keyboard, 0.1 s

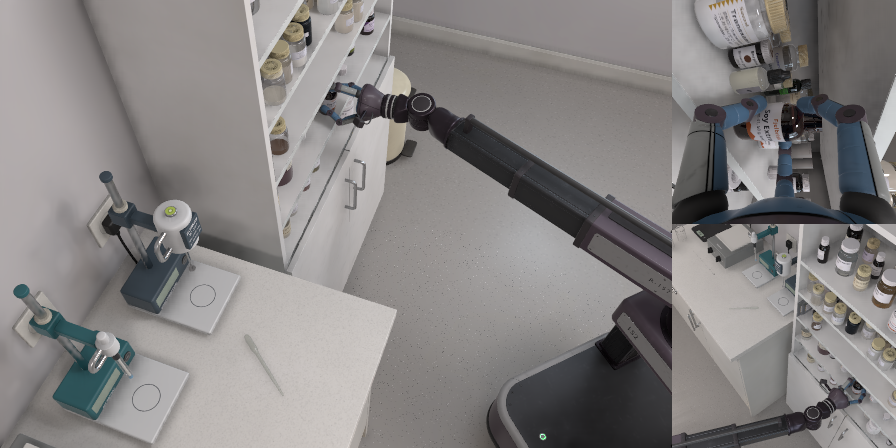R -34 1134 1186, -94 10 34, 15 -75 64, 44, tips 0 -31 146, 23 12 144, -29 18 146. Camera 2139, -1 82 57, 100 1 0

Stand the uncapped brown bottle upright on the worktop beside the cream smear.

> f1 w1 x15
